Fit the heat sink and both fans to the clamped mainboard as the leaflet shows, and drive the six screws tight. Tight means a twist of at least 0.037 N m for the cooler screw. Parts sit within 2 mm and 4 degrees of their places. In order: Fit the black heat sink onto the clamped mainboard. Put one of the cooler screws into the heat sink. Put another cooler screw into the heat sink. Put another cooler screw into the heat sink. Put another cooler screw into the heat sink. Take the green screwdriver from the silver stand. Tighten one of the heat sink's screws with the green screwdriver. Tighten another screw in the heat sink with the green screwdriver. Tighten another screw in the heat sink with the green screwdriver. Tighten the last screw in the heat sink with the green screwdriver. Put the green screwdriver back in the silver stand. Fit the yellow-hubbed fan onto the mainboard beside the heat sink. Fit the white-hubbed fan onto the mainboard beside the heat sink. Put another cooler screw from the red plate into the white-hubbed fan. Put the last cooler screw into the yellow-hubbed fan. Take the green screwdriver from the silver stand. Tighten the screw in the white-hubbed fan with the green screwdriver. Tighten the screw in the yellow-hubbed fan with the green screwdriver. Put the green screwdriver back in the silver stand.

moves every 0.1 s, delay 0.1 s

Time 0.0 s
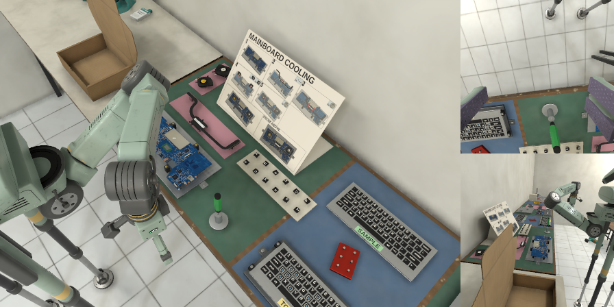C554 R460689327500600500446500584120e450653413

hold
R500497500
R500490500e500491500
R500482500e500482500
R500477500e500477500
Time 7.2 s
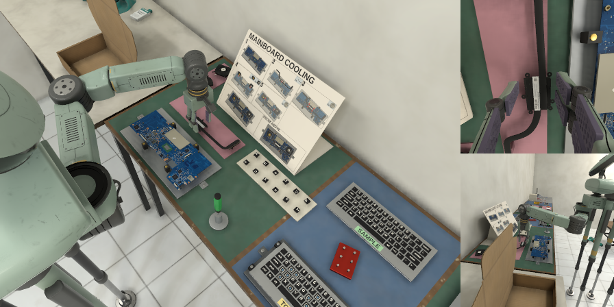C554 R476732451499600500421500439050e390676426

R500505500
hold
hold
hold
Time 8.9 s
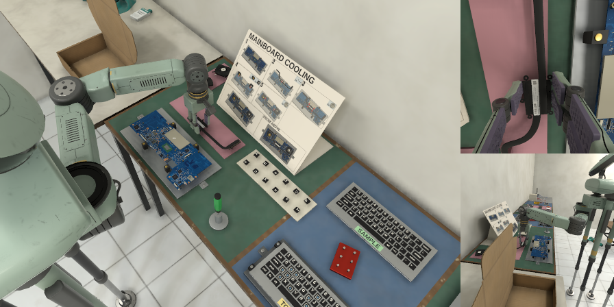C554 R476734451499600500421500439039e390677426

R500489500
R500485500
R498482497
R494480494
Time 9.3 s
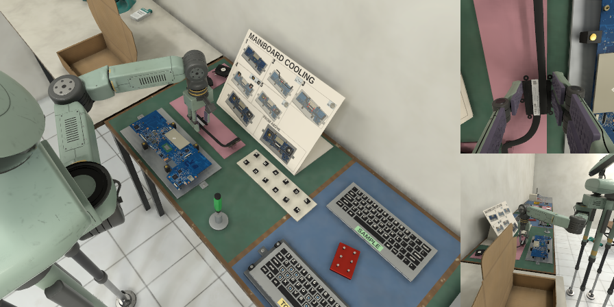C554 R476729451499600500421499439039e390674425

R486481485
R477486475500499500500
R468491466
R463496460
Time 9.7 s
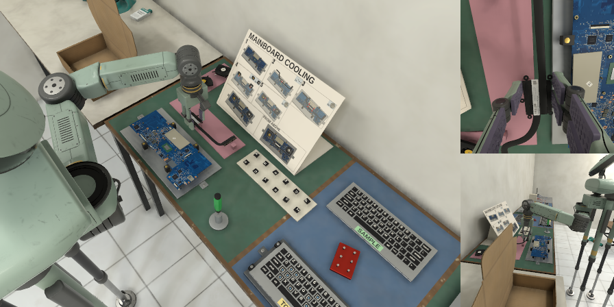C554 R470722444500600501421500438039e381671420

R464500460
R467504463
R472508469499499500500
R479512477
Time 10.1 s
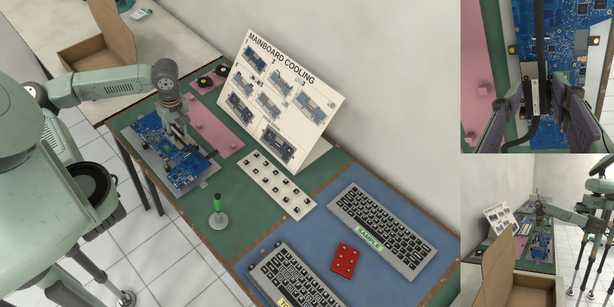C554 R456723428500600501421500438039e366672410

R488514487
R495513494
R499508498
hold
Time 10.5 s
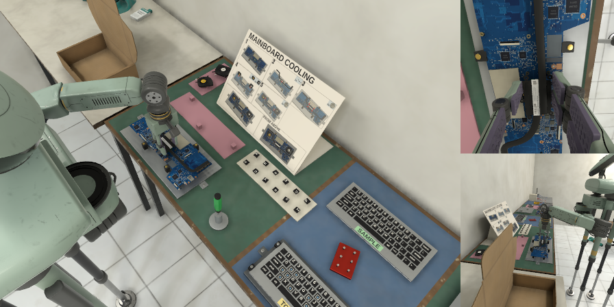C554 R451728423500600500422500438039e363675408

hold
hold
R500501501499500500500
R500504501
R500505502
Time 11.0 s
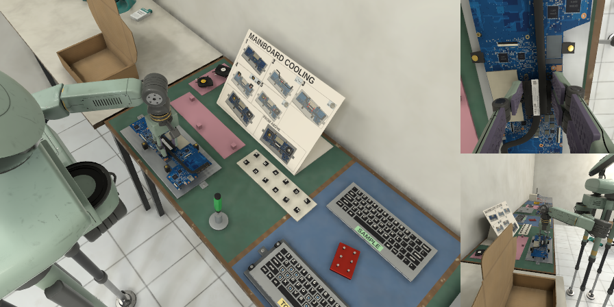C554 R451729423500600499422499438039e363676408

R500505501
R500504501
R500503500
R500502500
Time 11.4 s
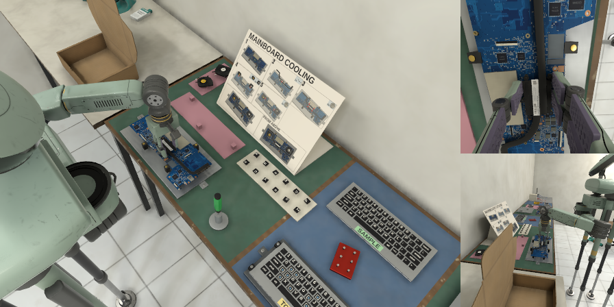C554 R451730424500600499422499438039e363676408

R500502500
R500500500
hold
hold
